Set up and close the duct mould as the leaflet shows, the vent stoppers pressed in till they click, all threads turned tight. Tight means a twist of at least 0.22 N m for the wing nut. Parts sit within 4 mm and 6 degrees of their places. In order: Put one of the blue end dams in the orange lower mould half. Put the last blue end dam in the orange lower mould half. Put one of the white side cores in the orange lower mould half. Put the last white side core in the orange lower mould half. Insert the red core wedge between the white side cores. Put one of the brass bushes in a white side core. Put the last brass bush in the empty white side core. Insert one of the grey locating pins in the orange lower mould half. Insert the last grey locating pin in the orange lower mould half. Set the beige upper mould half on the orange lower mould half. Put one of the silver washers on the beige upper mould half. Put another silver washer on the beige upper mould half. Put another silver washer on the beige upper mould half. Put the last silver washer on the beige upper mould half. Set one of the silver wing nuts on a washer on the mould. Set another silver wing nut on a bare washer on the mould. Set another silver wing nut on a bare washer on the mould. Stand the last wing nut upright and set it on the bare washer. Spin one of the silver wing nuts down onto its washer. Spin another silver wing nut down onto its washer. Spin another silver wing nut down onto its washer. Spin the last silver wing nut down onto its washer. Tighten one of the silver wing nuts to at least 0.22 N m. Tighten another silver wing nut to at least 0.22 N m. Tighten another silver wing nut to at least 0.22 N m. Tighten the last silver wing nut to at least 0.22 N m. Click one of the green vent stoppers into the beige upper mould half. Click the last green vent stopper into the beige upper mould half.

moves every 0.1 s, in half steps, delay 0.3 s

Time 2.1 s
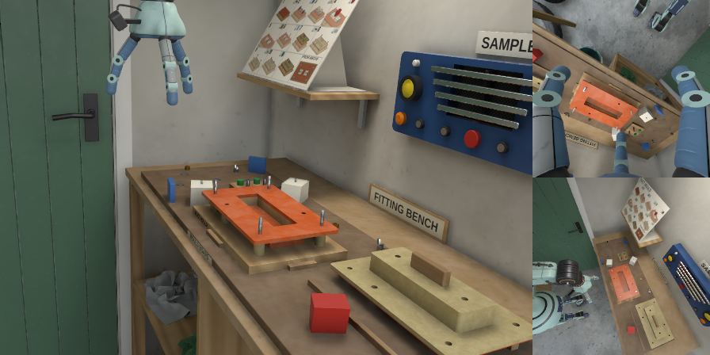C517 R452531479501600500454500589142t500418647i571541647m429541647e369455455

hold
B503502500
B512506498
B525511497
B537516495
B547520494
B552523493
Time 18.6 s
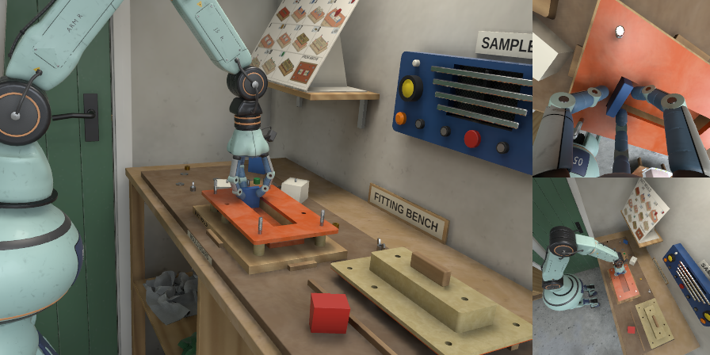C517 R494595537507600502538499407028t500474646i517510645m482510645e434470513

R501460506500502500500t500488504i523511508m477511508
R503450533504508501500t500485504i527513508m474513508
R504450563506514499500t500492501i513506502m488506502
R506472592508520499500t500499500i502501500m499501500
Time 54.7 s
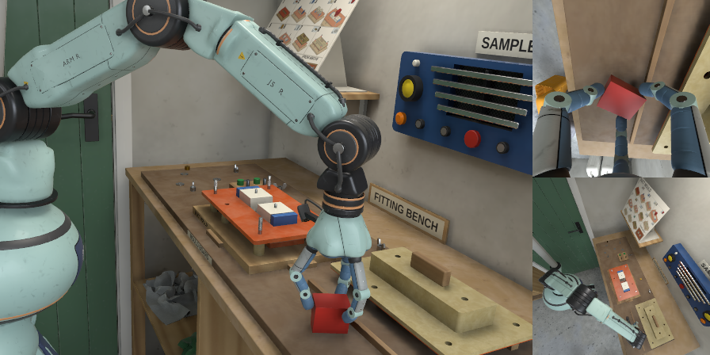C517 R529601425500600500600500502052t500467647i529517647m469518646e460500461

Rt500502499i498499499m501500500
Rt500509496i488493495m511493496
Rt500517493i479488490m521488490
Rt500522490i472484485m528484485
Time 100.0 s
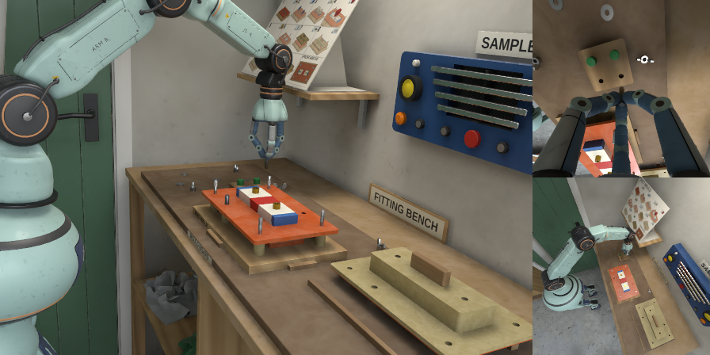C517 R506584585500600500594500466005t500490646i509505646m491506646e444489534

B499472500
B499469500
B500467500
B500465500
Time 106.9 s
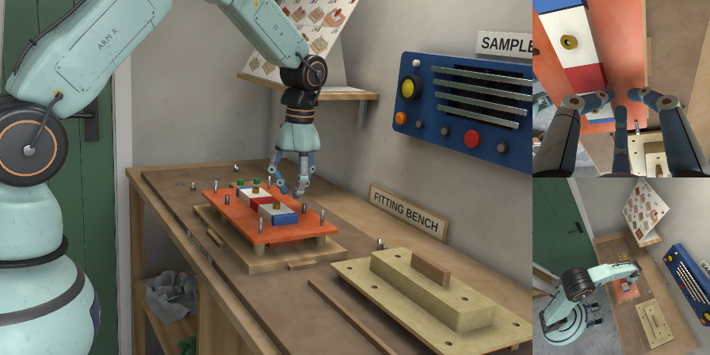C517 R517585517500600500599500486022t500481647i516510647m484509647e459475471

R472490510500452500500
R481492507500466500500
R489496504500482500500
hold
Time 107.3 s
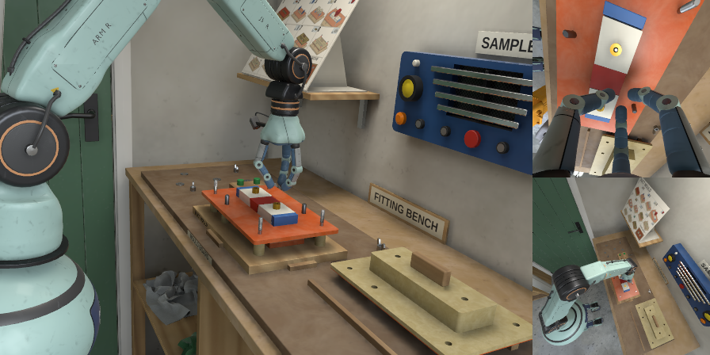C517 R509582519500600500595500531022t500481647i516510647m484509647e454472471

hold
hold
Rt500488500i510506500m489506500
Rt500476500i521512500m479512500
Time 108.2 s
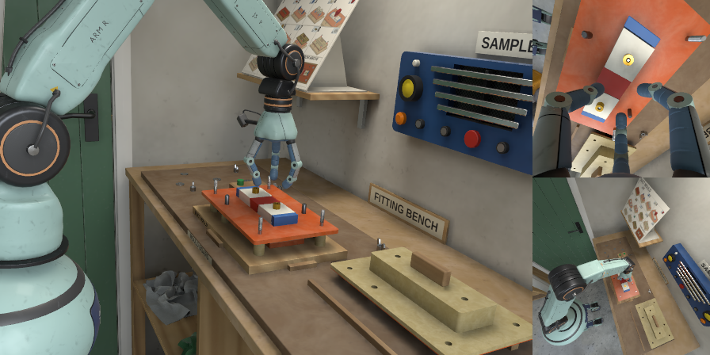C517 R507581520500600500591500542075t500453648i539523647m461522648e454472471

Rt500494499
hold
hold
R512494488t500507500i496498500m504497500
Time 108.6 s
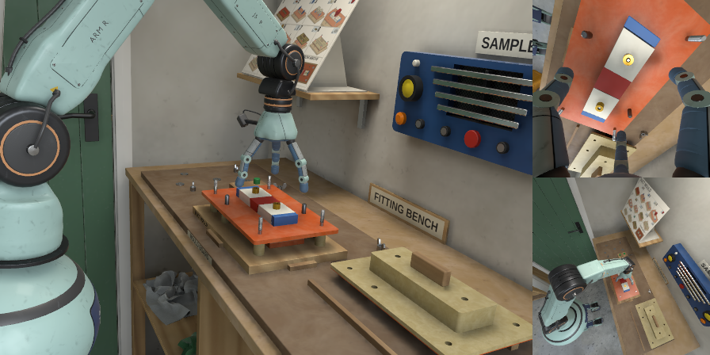C517 R507581520500600500591500542142t500420648i570540647m430541647e454472471

R526488474t500506500
R548494449t500505500i496498500
R568504428t500502500i496498500m503498500
R580508415t500502501i495497502m505498502
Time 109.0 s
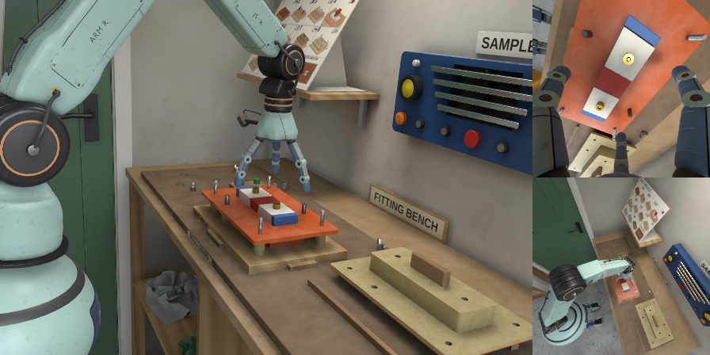C517 R509580518500600500591500542141t500422647i569539647m432539647e454471469

R585508412t500514503i480489504m520489504
R585508408500500500500t500504501i492496502m507496502
R583508412t500516502i478487501m521488501
R585510410t500492498i511506497m490506497
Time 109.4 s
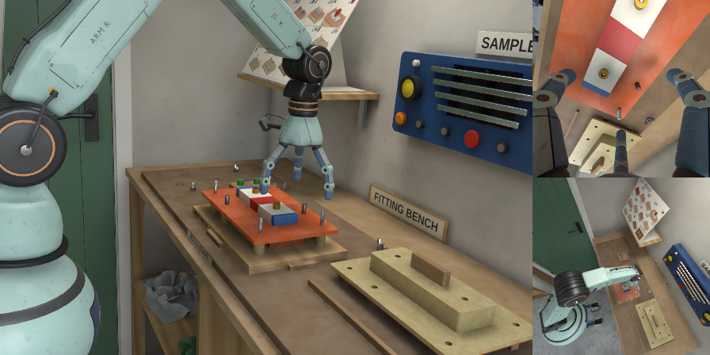C517 R524581502500600500591500542130t500426647i563536648m436537648e462474463

R587508410m488507496
R587508410t500489497
R585508410
R585510412
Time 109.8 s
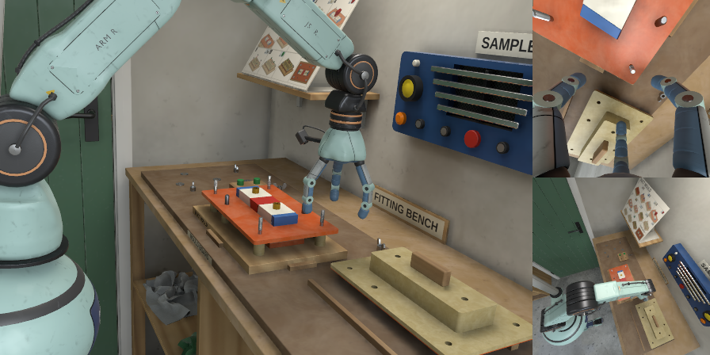C517 R542583483500600501591500542110t500433649i553530650m446531650e472480456

R585510412
R582508414
R573508422
R554514442
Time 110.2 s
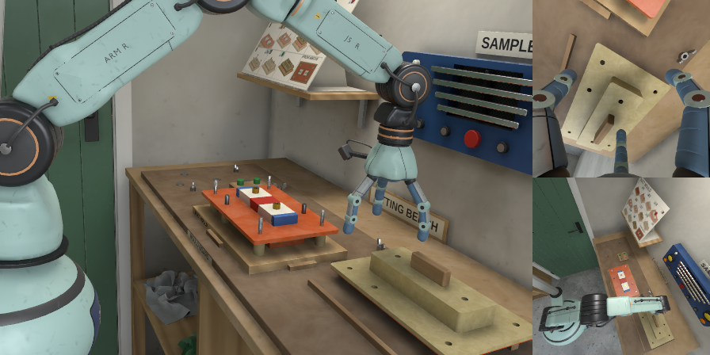C517 R561584463499600501591500542131t500426647i564537647m436537646e484491449

R532518466
R514512488
R504504499
hold
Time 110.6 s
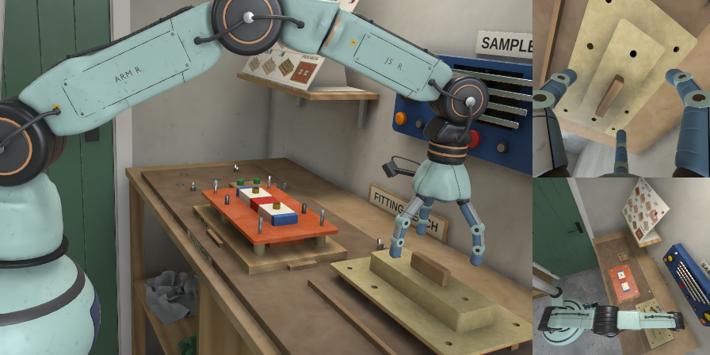C517 R575587448499600500591500542132t500426646i564537647m436537646e492503443

hold
R498516498
R499532496
R498546498
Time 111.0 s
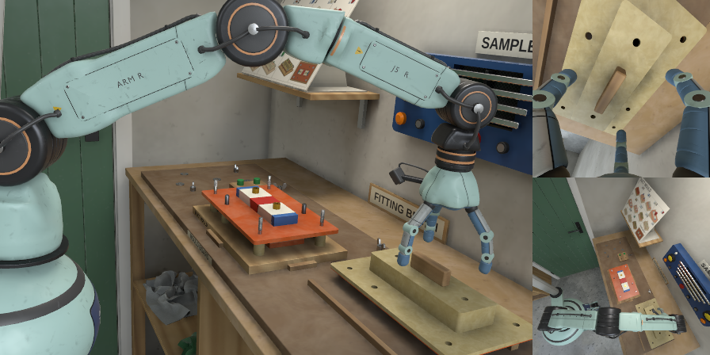C517 R576588447500600500591500542132t500426646i564537647m436537646e492503442

R498554498
R498548500
R500530500
R500514500
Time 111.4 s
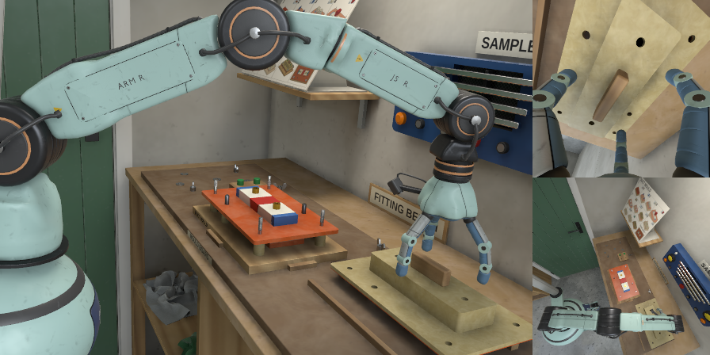C517 R576595447500600500591500542132t500426646i564537647m436537646e494506442

R500504500
hold
Rt500506500i497498499m505497500
hold
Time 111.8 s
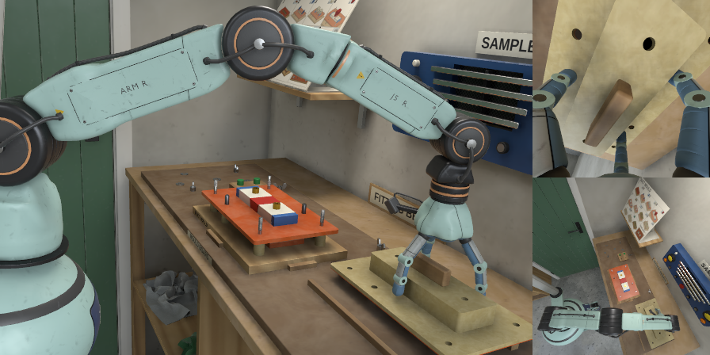C517 R576601447500600500591500542132t500426646i564537647m436537646e494508442

Rt500505500i497498499m505497500
Ri496498500m505497500
Rt500501500i495497500m505497500
Rt500501500i495497500m505497500
Rt500503500i495497500m505497500
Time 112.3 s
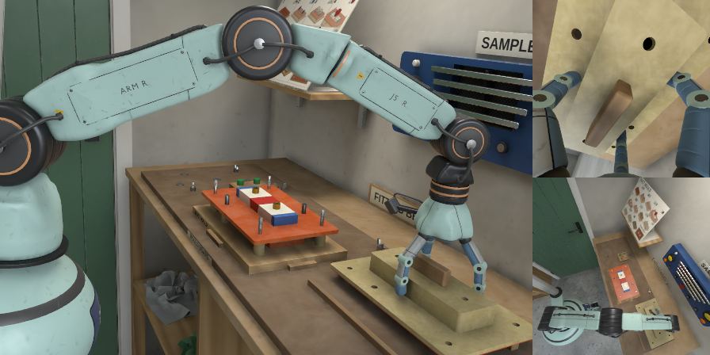C517 R576601447500600500591500542120t500432647i560534646m442534646e494508442

Rt500503500i495497500m505497500
Rt500504500i495497500m505497500
Rt500504500i495497500m505497500
Rt500504500i495497500m500500501
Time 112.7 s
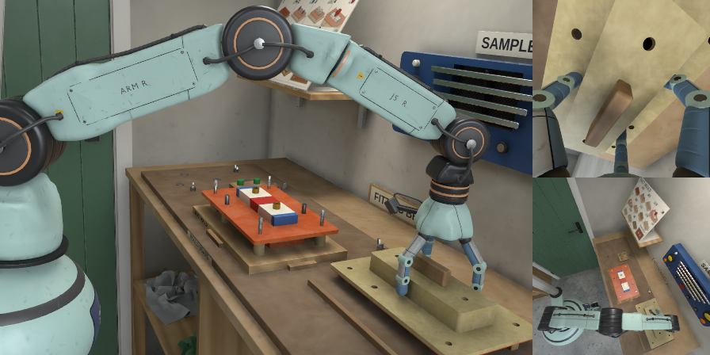C517 R576601447500600500591500542109t500435647i554531646m448530646e494508442

Rt500499500i495497500
Ri495497500m499500500
Ri495497500
Rt500502500i499499500
Rt500520500i480487498m520488499
Rt500537495i460476488m541477490
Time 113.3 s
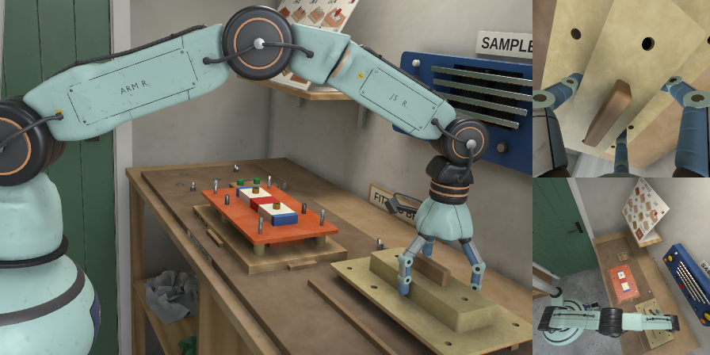C517 R576601447500600500591500542103t500436646i547528646m449529647e494508442

Rt500549489i449469476m551470479
Rt500549488i460469479m539470481
Rt500557482i470466479m528467481
Rt500553485i479464483m520465485
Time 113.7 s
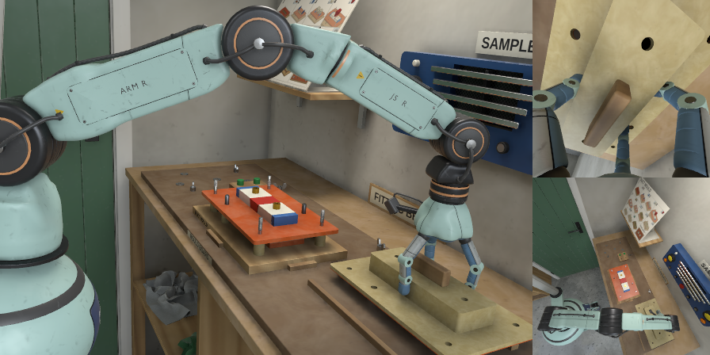C517 R575601447500600500591500542075t500439646i526527644m472527645e494508442

Rt500553485i480463483m519465485
Ri481462483m518464485
R500494500i482462483m517464485
R500484500i483461484m516464486
R500464500i485461484m515464486
R500438500i486461484m514464486
R495422503i488460484m513464486
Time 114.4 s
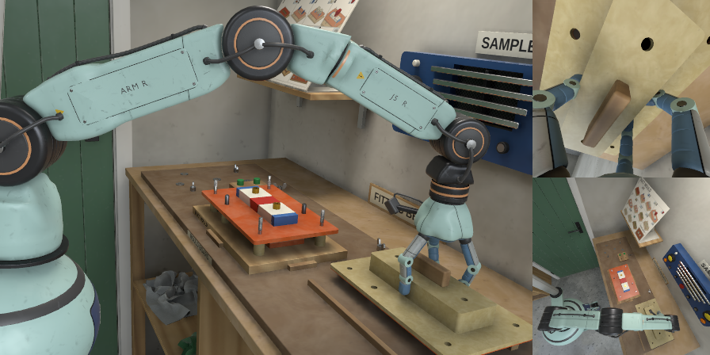C517 R576601447500600500591500542070t500439646i521526643m477525644e494508442

R488406512
R471418528i490460485m512463486
R452446549
R439476563
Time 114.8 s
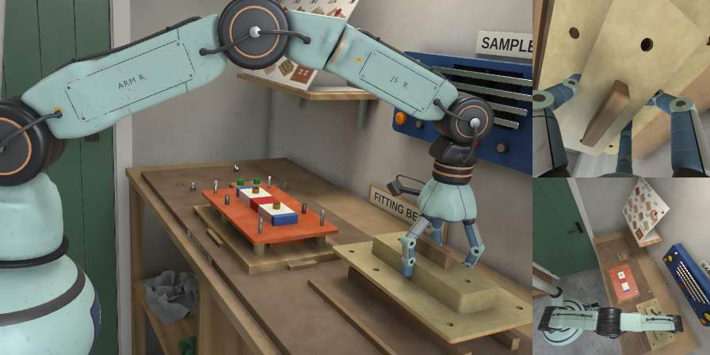C517 R575589447500600500591499542070t500438646i520525643m475524644e491500443

R436486571
R434494571
R435496569
R435496569
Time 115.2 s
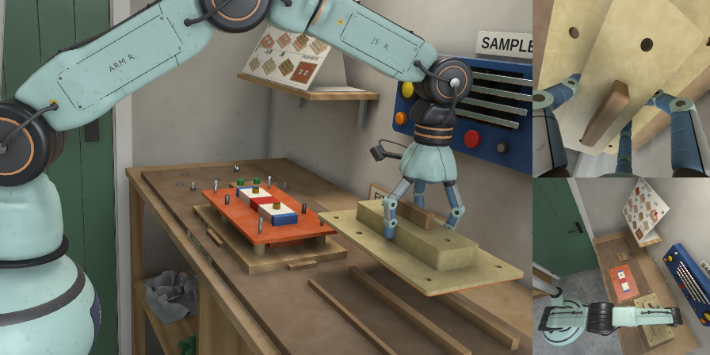C517 R563579461501600500591499542070t500438646i520525643m475524644e481488448

R437496569
R437496569
R437494569
R434494571
